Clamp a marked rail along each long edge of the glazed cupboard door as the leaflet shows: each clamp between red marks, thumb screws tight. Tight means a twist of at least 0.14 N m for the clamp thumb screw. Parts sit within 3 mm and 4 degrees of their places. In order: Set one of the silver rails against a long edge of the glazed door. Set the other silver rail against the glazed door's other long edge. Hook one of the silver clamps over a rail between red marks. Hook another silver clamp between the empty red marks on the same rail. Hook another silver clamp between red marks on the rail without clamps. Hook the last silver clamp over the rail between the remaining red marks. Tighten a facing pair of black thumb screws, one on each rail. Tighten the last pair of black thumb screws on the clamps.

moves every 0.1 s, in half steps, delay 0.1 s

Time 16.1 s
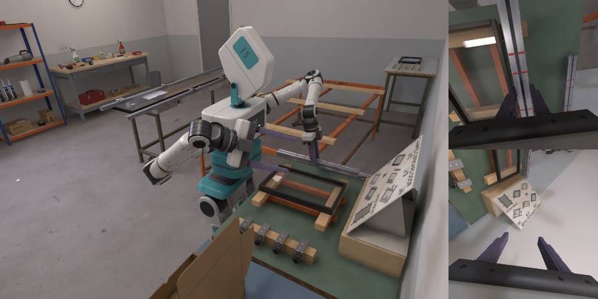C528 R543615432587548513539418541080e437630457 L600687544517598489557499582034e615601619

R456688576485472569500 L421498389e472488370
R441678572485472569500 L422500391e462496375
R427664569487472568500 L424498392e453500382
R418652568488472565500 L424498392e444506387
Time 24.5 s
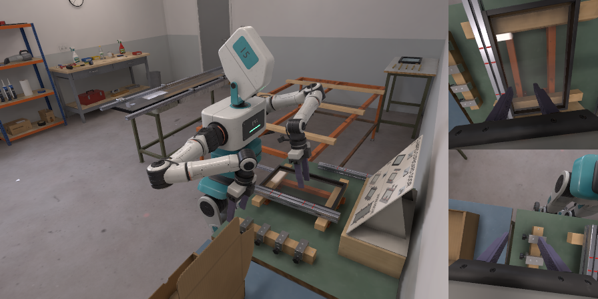C528 R503689465483598512558500581080e439633456 L585686512517598487558501582055e608608586

L598502580e546498602
L598502580
L598500580
L600500581
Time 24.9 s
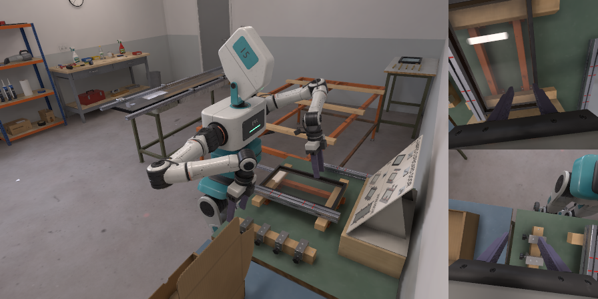C528 R503689465484598512558500581080e439633456 L607686529517598487558500582052e617609609

L600500581
L598500580e507514593
L598500580e501514588
L598498580e496518581
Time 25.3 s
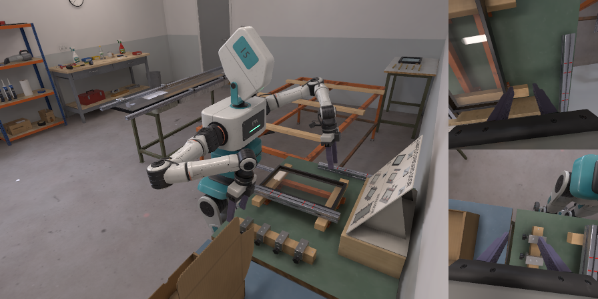C528 R503689465484598512558500581080e439633456 L626686545517598488558500581052e620612625

L598500580e493520573
L600502579e492522562
L600506579e491520553
L591522570
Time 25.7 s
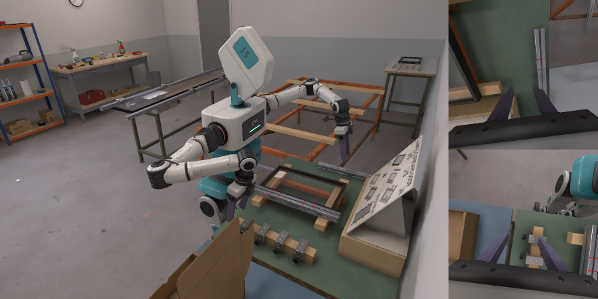C528 R503689465484598512558500581080e439633456 L648687562517598488558500582052e619617642

L579544552
L560566529
L536580506
L517574493
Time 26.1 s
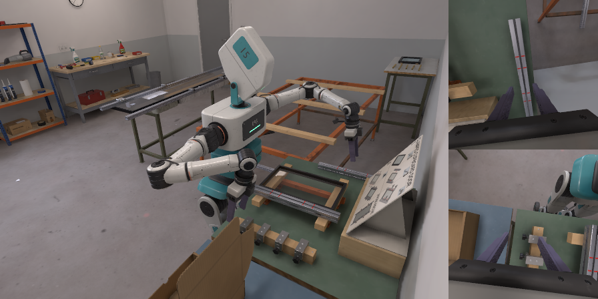C528 R503689465483598512558500581080e439633456 L664700572516598488558500582052e619624646

L509552491
L504528495
hold
hold
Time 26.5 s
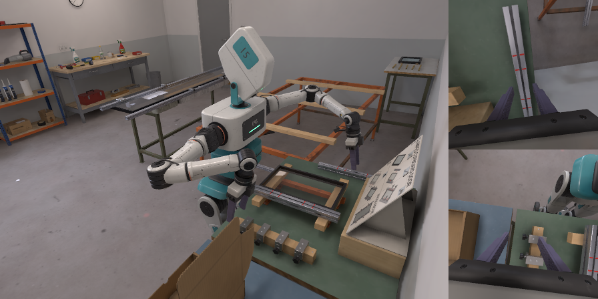C528 R503689465483598512558500581080e439633456 L665708571517598488558500582052e620627644

hold
hold
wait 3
L502514499
L505528497
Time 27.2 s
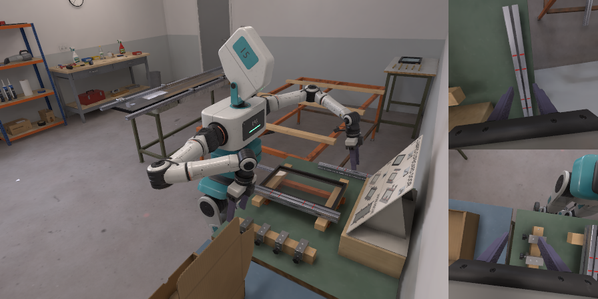C528 R503689465483598512558500581080e440633456 L665708570517598488558500582052e620627644

L508544494e506510484
L508554494e506512481
L508548494
L505534497
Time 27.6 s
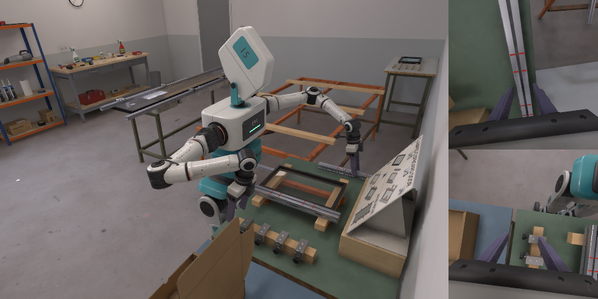C528 R503689465483598512558500581080e439633456 L667719569517598488558500582052e621630640

L503516498
hold
L500500500
L500500500500500500468
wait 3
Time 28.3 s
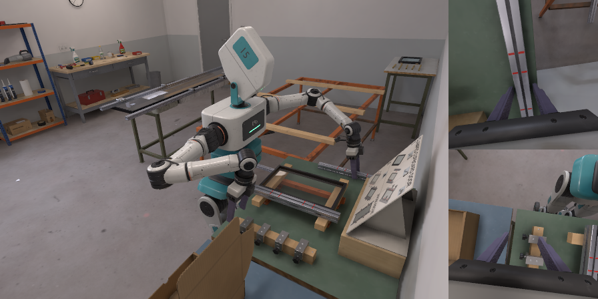C528 R503689465483598512558500581080e439633456 L667721569517598488558500582052e621631639

hold
hold
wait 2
L500486500
L500466500
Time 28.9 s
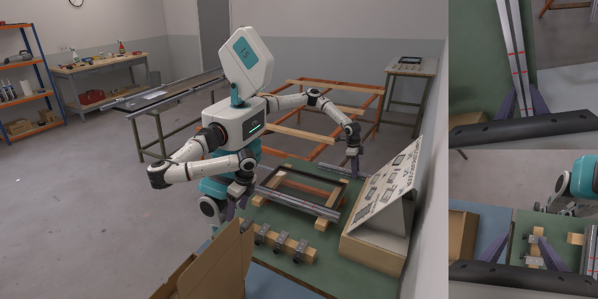C528 R503689465483598512558500581080e440633456 L667721569517598488558500582034e621631639

L498436501
L492414506
L471410518
L447420535
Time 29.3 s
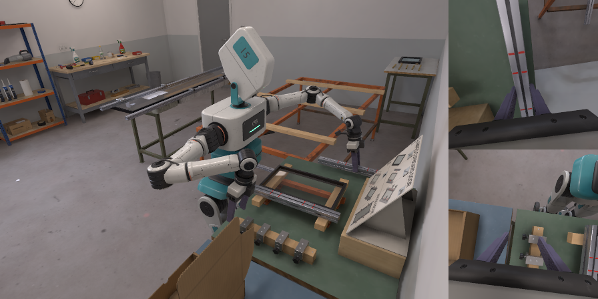C528 R503689465483598512558500581080e440633456 L667709570517598488558500582034e620627642

L425436553
L411448561
L400456559e456500583
L396460547e460502565
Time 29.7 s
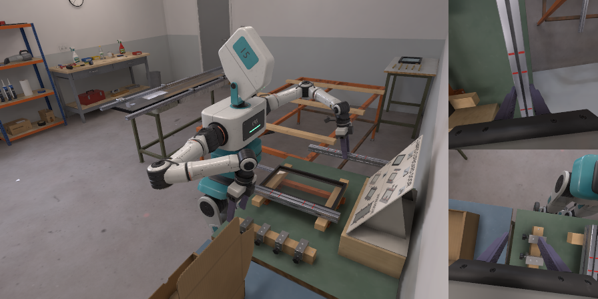C528 R503689465483598512558500581080e440633456 L649693582518598488558500582034e611624663

L397470510e481496528
L399482469
L411494433
L423500412
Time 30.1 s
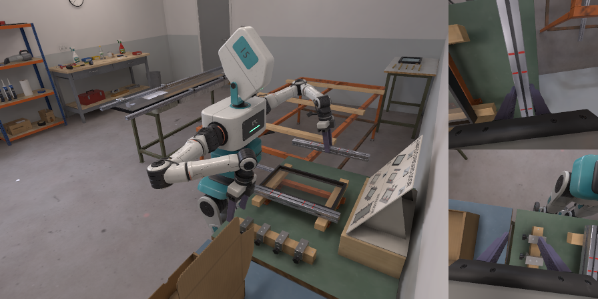C528 R503689465483598512558500581080e440633456 L627688581518598488557499582034e611621662

L428504406e539460399
L430506405e532462394
L433504410e524470392
L440502420e514476402
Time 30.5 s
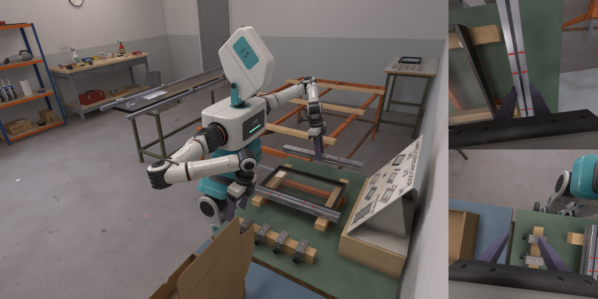C528 R503689465483598512558500581080e440633456 L612689561518598489557499582034e618613638

L456502441e507486427
L473500463e502492454
L487500482
hold
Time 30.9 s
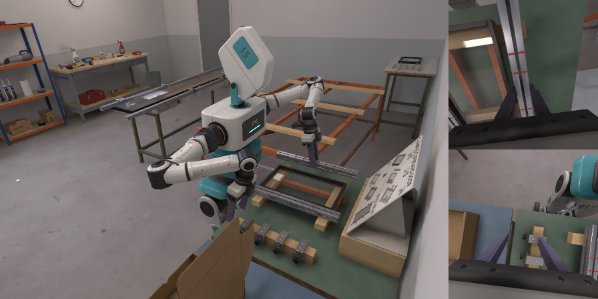C528 R503689465483598512558500581080e440633456 L604690550517598489558499582034e619611627

hold
hold
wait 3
L500512500
L500526500
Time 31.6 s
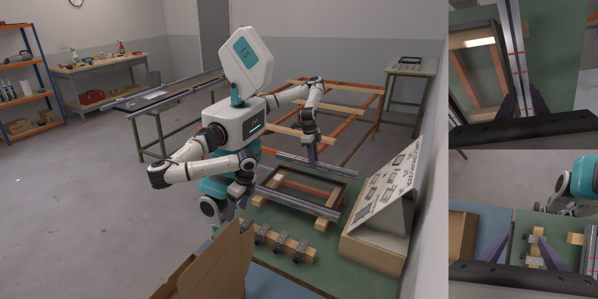C528 R503689465483598512558500581080e439633456 L603690550517598488558500582034e619611626

L498538501
L499540498
L498534501
L500522500500500500510
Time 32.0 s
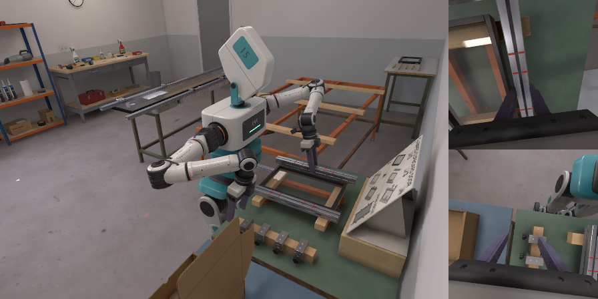C528 R503689465483598512558500581080e439633456 L603698550517598488558500582034e620615625

L498512501500500500506
hold
hold
hold
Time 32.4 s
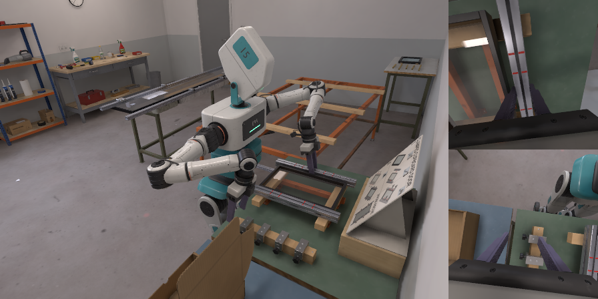C528 R503689465483598512558500581080e439633456 L603701550517598488558500582034e621616624

hold
hold
hold
L500474500
L500450500
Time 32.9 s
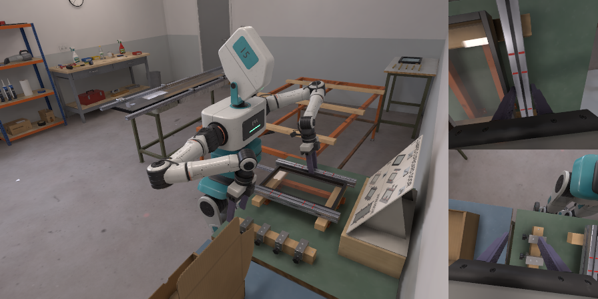C528 R503689465483598512558500581080e439633456 L603700550517598488558499582040e621616624

L500452500e493474510
L499470498500500500540e495480506
L493486490500500500540
L484496482500500500540
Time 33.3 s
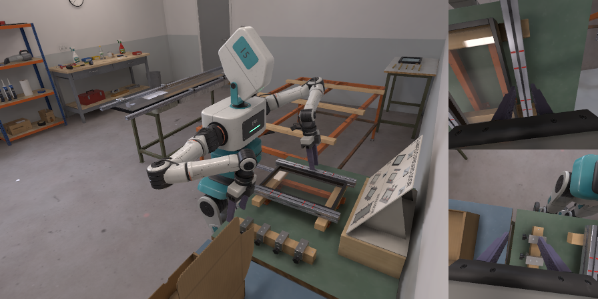C528 R503689465483598512558500581080e439633456 L603691549517598488558500582040e619611625

L481500477500500500540
L482500478500500500540
L489500488500500500526
hold
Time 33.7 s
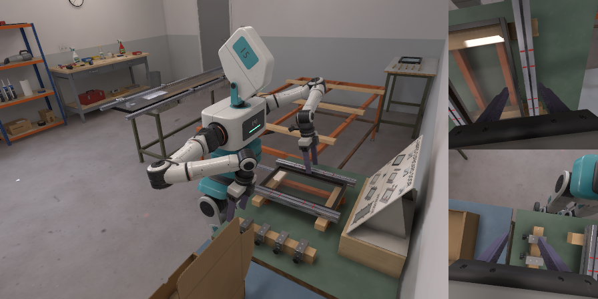C528 R503689465483598512558500581080e439633456 L599691545518598488558500582088e619611620

L500500500
L500502500
L500512500
L500522500
L500528500
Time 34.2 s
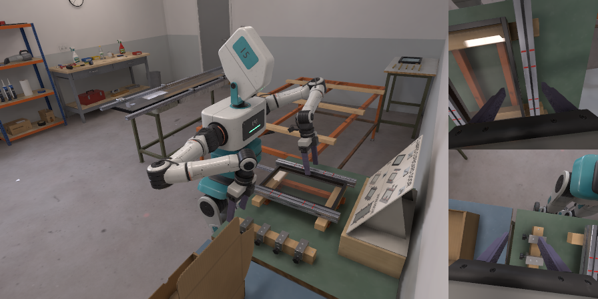C528 R503689465483598512558500581080e440633456 L599692545518598488558500582098e619611619

L500526500
L500516500
hold
hold
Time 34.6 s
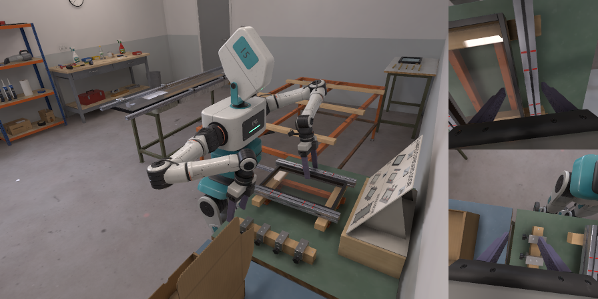C528 R503689465483598512558500581080e439633456 L599697545518598488558500582098e620614618

L500500500500500500460
L500500500500500500460
L500500500500500500460
L500500500500500500460
L499500498500500500469
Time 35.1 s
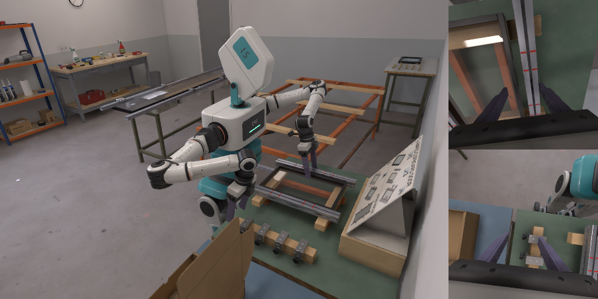C528 R503689465483598512558500581080e440633456 L599697545518598488558500582073e620614618

hold
hold
hold
L500498500500500500510
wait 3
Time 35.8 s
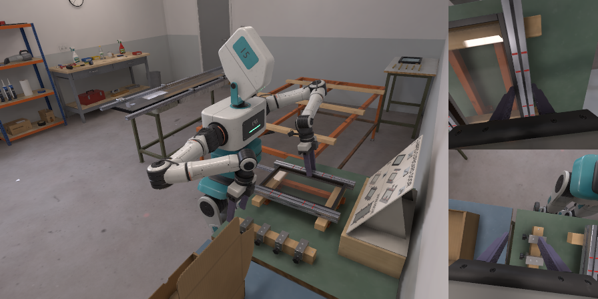C528 R503689465483598512558500581080e439633456 L599697545518598488558500582054e620614618

hold
hold
L500494500
L500482500
R502504503 L502464503500498503500
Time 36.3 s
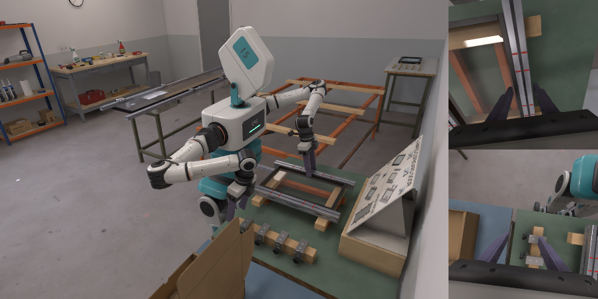C528 R503689465483598512558500581080e439633456 L599697545518598488558500582056e620613618

R510508507 L506444508502494506500e492474520
R520518515 L514446520506486515500e494480529
R532530524500498500500 L523466535509476526500
R541538530e542490483 L532488548512466534500
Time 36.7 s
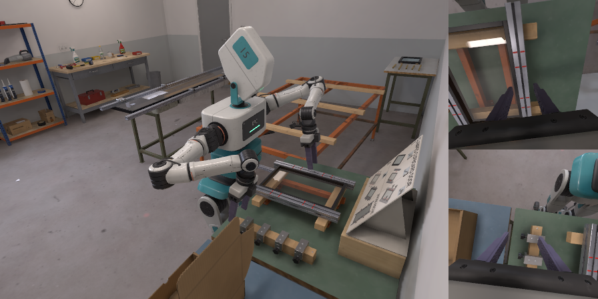C528 R505691467483598512558500581080e442633455 L600687547513599491553501585056e619610623

R544538530e544490483 L535498553513462540500
R536532526e540492487 L537500555515462541500
R524522517 L537500555515460541500
R513512511 L537496552513460540500
